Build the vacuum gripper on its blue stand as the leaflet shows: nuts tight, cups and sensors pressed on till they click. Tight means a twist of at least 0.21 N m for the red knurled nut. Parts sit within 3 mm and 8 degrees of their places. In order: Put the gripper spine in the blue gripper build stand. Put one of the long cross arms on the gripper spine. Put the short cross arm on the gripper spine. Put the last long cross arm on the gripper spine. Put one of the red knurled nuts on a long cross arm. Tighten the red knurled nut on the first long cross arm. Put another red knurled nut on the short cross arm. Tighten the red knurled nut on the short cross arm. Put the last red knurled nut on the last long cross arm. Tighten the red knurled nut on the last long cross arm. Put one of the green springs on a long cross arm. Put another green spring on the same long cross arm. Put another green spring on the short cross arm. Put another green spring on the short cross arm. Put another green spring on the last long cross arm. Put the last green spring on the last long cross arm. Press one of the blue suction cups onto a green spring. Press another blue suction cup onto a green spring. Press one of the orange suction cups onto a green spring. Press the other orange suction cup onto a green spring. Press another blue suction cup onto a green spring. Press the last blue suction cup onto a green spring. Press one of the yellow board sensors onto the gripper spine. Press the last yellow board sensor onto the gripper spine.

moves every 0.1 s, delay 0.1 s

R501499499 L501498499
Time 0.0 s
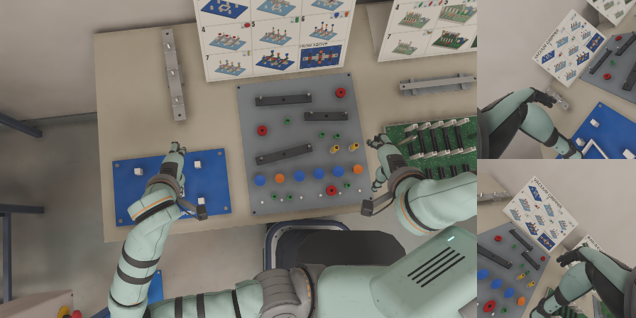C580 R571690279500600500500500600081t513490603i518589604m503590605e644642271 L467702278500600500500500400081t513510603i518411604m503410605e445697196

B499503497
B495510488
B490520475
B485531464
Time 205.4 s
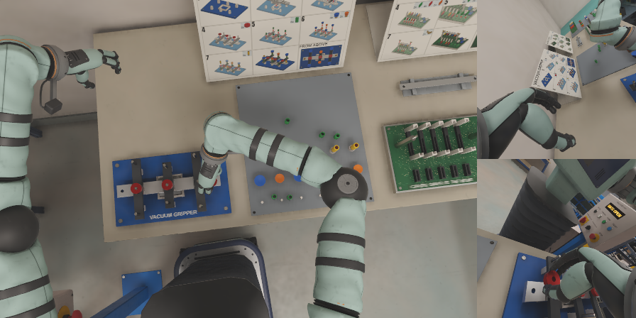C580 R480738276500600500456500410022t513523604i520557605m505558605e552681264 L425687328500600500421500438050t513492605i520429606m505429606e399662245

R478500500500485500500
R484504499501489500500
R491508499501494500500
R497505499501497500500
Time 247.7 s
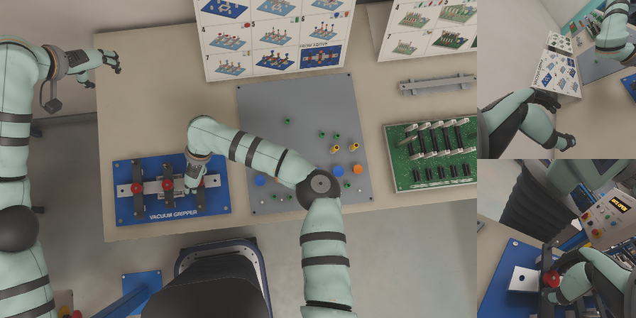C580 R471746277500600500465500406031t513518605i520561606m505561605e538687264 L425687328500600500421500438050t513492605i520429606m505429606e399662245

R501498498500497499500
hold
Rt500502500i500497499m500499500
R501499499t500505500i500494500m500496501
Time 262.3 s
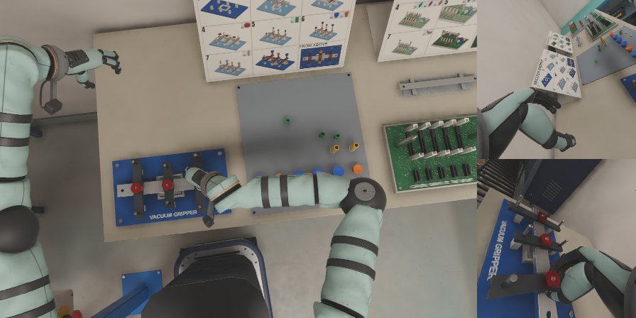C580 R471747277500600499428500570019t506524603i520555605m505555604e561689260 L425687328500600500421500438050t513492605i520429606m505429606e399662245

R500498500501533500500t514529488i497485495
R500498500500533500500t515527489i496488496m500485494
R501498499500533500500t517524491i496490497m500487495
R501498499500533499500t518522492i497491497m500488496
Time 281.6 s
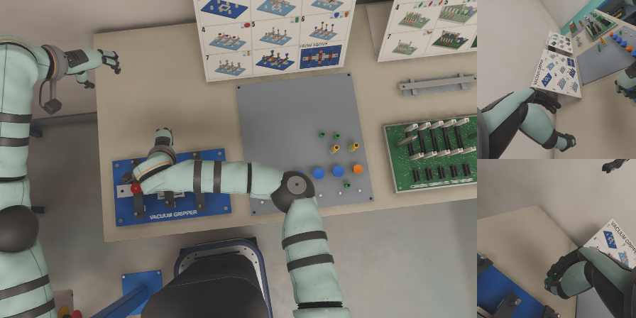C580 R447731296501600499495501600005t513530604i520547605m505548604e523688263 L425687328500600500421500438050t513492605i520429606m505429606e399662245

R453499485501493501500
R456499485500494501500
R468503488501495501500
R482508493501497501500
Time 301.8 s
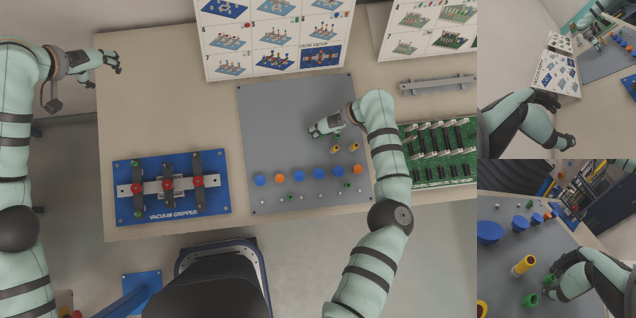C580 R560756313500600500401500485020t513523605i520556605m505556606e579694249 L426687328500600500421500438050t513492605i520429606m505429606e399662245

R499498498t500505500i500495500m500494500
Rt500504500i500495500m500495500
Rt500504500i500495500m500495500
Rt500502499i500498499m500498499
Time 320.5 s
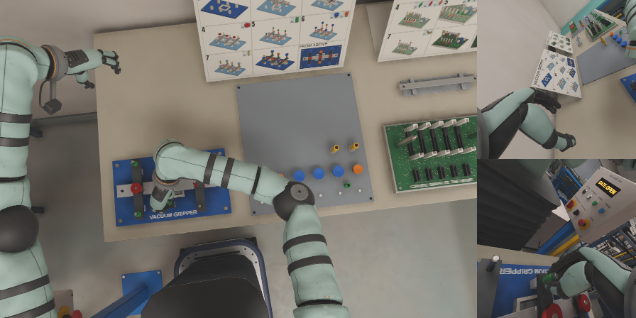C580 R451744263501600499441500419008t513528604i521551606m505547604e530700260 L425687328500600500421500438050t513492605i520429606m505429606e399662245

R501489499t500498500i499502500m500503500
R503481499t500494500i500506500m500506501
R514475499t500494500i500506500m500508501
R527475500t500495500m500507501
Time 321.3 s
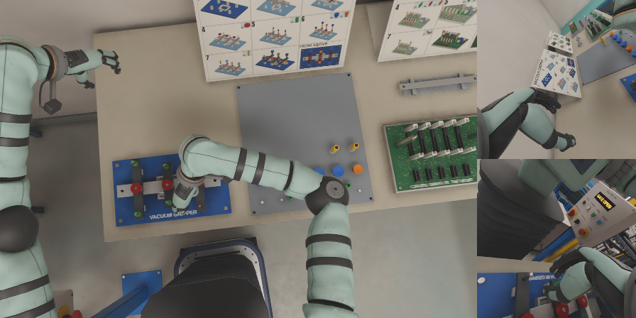C580 R473733264500600500441500419024t513521604i520558606m505557605e552694261 L425687328500600500421500438050t513492605i520429606m505429606e399662245

R549502502
R549505501
R549507501
R549509502500500500500
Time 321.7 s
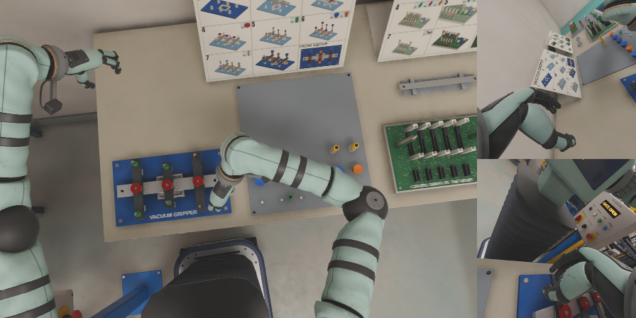C580 R492735265500600500441500419024t513521604i520558606m505558605e566694256 L425687328500600500421500438050t513492605i520429606m505429606e399662245

R548510502
R548511501
R548512501
R547512502
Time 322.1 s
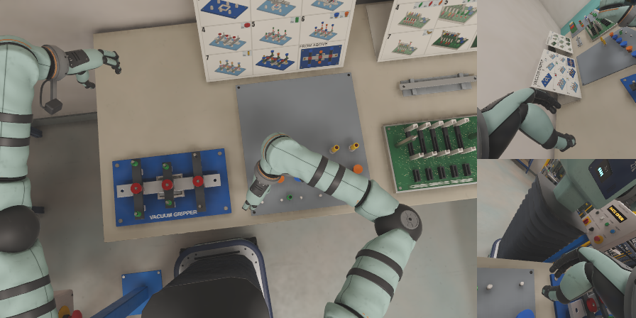C580 R513740266500600500441500419024t513521604i520558606m505558605e583693247 L426687328500600500421500438050t513492605i520429606m505429606e399662245

R545511502
R541512501
R528512500
R515511500
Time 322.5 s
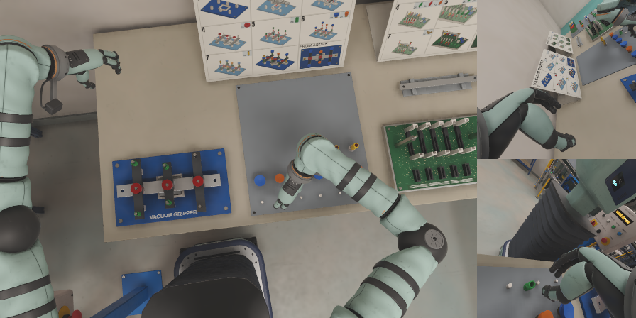C580 R532746267500600500441500419024t513521604i520558606m505558605e593691237 L426687328500600500421500438050t513492605i520429606m505429606e399662245

R506506500
R501501499
hold
hold
hold
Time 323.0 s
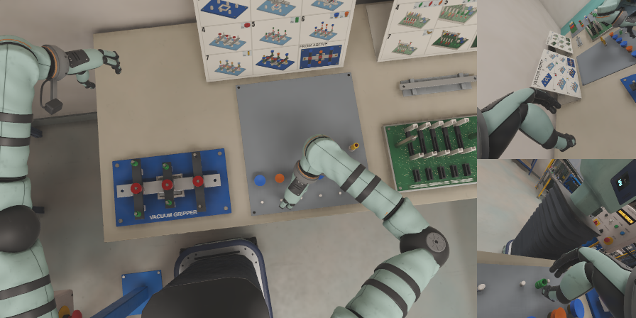C580 R535749267500600500441500419024t513521604i520558606m505558605e595692236 L426687328500600500421500438050t513492605i520429606m505429606e399662245

hold
R498499499
hold
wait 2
R499505498
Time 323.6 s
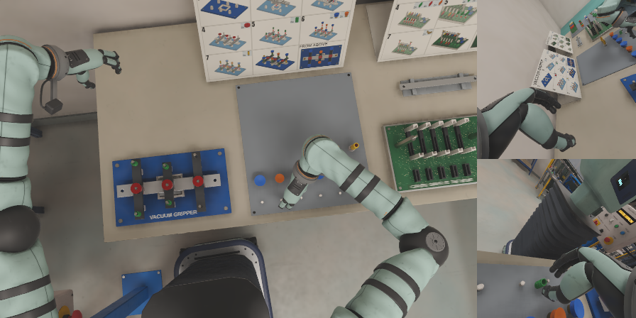C580 R535749267500600500441500419024t513521604i520558606m505558605e594692236 L426687328500600500421500438050t513492605i520429606m505429606e399662245

R499513498501499501500
R499515498
R499513498500500500500
R499507499
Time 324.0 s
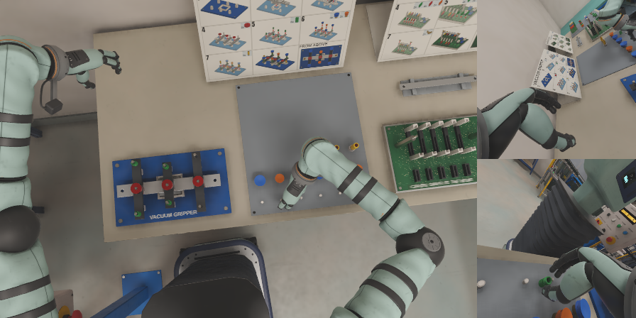C580 R534754267499600500442500419024t513521604i520558606m505558605e594695235 L426687328500600500421500438050t513492605i520429606m505429606e399662245

hold
Rm500501501
hold
Rt500502501i500496500m500499501
Rt500504500i500493499m500496500
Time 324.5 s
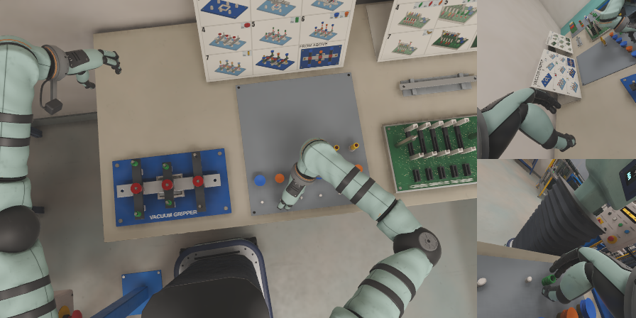C580 R534756267500600500441500419023t513521605i520557606m505557605e593696235 L426687328500600500421500438050t513492605i520429606m505429606e399662245

Rt500505500m500495500
Rt500506500i500494500m500495500
Ri500496500m500495500
Rt500505500i500496500m500495500
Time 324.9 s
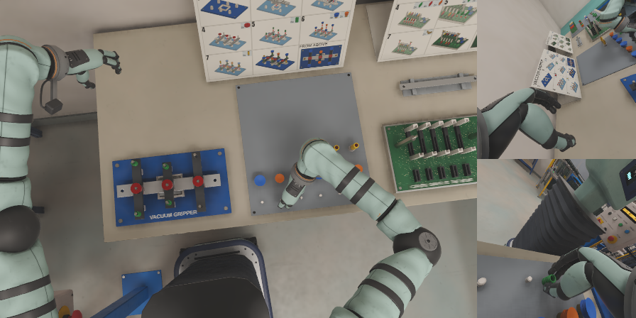C580 R534756267500600500441500419011t513527605i520550606m505551605e593696235 L426687328500600500421500438050t513492605i520429606m505429606e399662245

Rt500501500i500499500m500497500
Rt500505498i499497499m500500499
Rt501509497i499495498m500499498
Rt501511496i499494498m500498498
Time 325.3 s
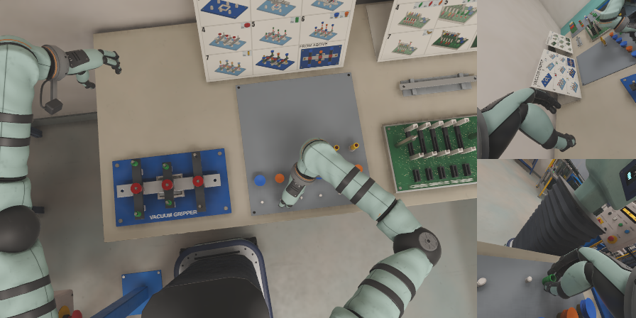C580 R534756267500600500441500419008t512529604i520550606m505549604e593696235 L426687328500600500421500438050t513492605i520429606m505429606e399662245

hold
Rt502507498m500498500
Rt503505499m500499500
hold
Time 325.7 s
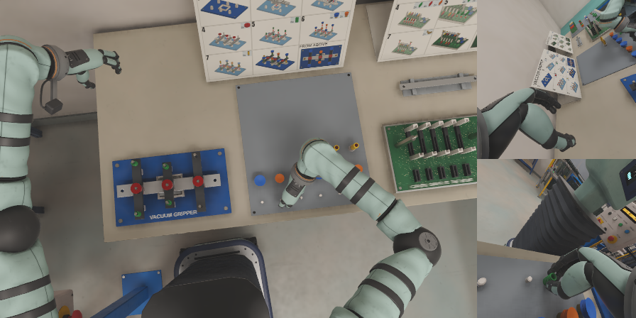C580 R534756267500600500441500419006t512530604i520550606m506548604e593696235 L426687328500600500421500438050t513492605i520429606m505429606e399662245

hold
R500489499
R498479499
R491471502
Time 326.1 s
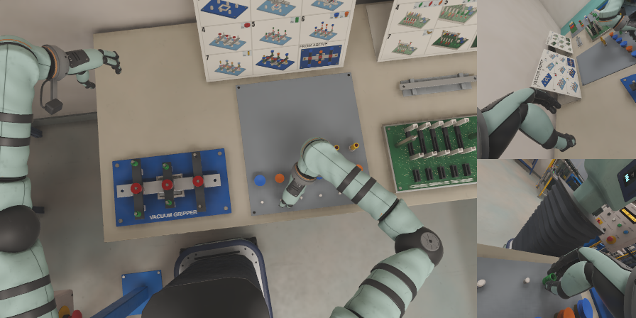C580 R534752267500600500441500419006t512530604i520550606m506548604e594694236 L426687328500600500421500438050t513492605i520429606m505429606e399662245

R481467507
R469474512t502503499i499495498m500501500
R459483516
R455487517
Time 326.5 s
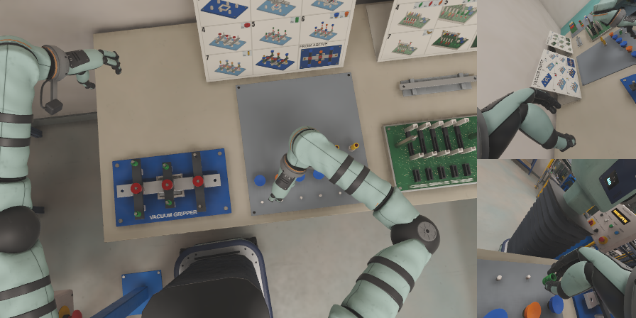C580 R521741272500600500442500419007t512529604i520549605m506548604e586691245 L426687328500600500421500438050t513492605i520429606m505429606e399662245

R456488517t503505499
R456487517t503507498i499495498m500499500
R456487516t503508498i498494498
R456488516t502509498m500498500
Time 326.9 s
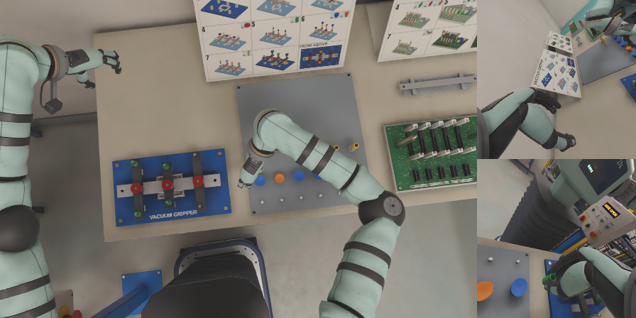C580 R502736280500600499442499419007t513529604i520549605m506548604e569691256 L426687328500600500421500438050t513492605i520429606m505429606e399662245

R456488517t502509497i498493498
R456489517
R456490517t502509497i499491497m499498499
R457494517
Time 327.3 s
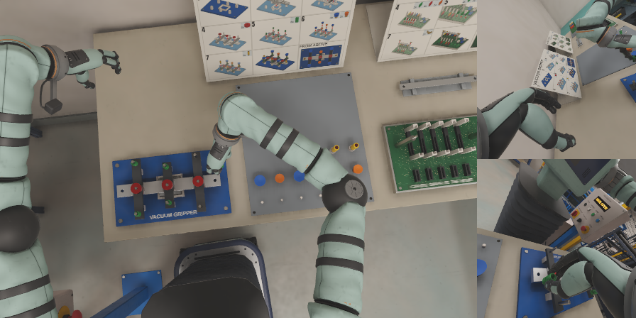C580 R485732288500600499442499419006t513530604i520550606m506547604e554689262 L425687328500600500421500438050t513492605i520429606m505429606e399662245

R460498515
R472504510
R485508505
R494505502
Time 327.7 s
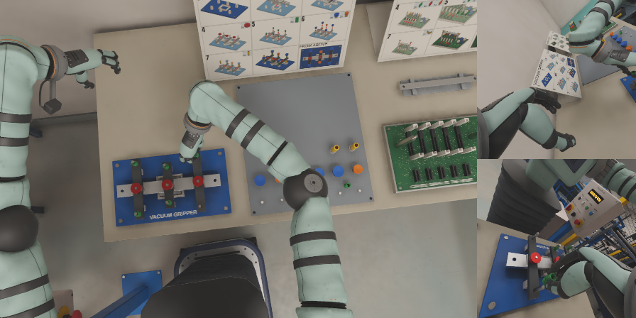C580 R469733294500600499442499419005t512530604i521549606m505546603e534686265 L425687328500600500421500438050t513492605i520429606m505429606e399662245

Rt503507498
Rt503504499i498493498m501502501
Rt502503499i498494498
hold
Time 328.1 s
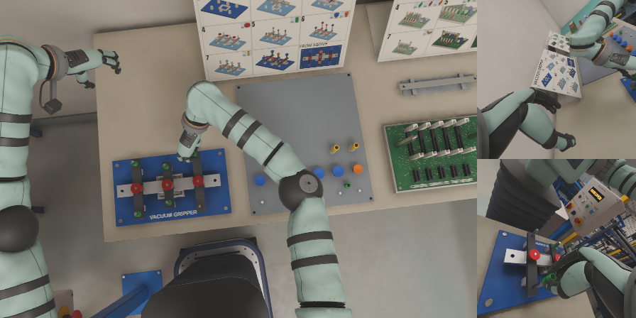C580 R469734294500600500442500419006t513530604i521549606m505547604e531687264 L425687328500600500421500438050t513492605i520429606m505429606e398662245

Rt502504499
R501499498
R502499498
hold
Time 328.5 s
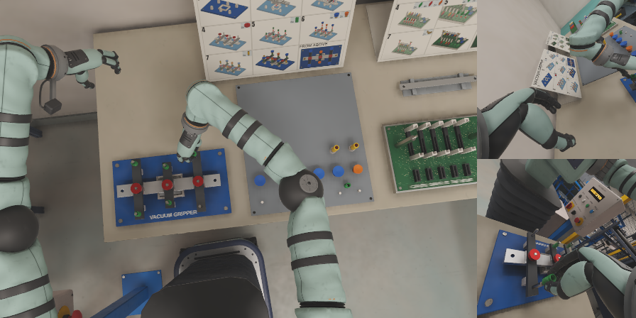C580 R469734294500600500441500419007t513528604i520549605m506548604e532687264 L425687328500600500421500438050t513492605i520429606m505429606e399662245

hold
hold
R500501499
R499503500500501500500
R500505499
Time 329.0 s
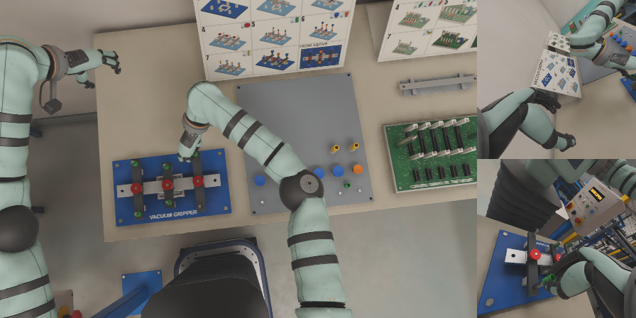C580 R469734294500600500442500419007t513528604i520549605m506548604e532687264 L425687328500600500421500438050t513492605i520429606m505429606e399662245

R501506499
R501508499
R501510498
R500511498
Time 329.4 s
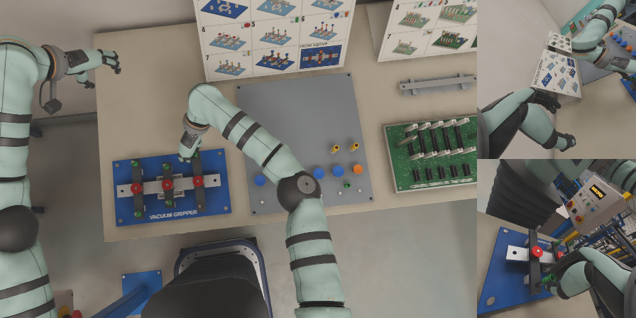C580 R469739295500600500441500419007t513528604i520549605m506548604e531690263 L425687328500600500421500438050t513492605i520429606m505429606e399662245

R500511498
R501509499
R501506499
R501502498
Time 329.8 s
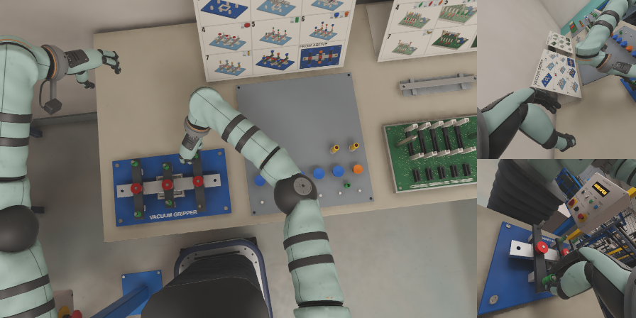C580 R469744295500600500441500419007t513528604i520549605m506548604e529692263 L425687328500600500421500438050t513492605i520429606m505429606e399662245

R501500498
hold
hold
R500497499t501504499i499497499
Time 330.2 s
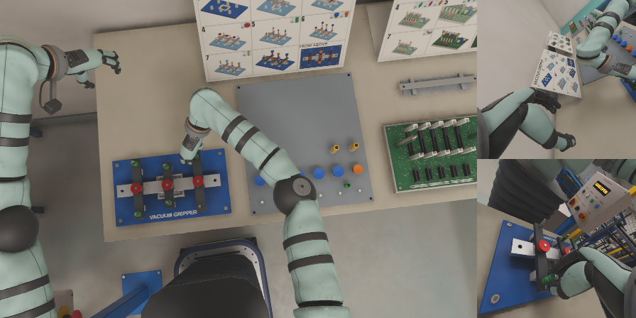C580 R469745295500600500441500419007t513528604i520549605m506548604e529692262 L425687328500600500421500438050t513492605i520429606m505429606e398662245

Rt500501500i500499500
R501497498t500499500i500501500
R501496498t500499500i500501500m500502500
R501488498t500498500i500502500m500503500
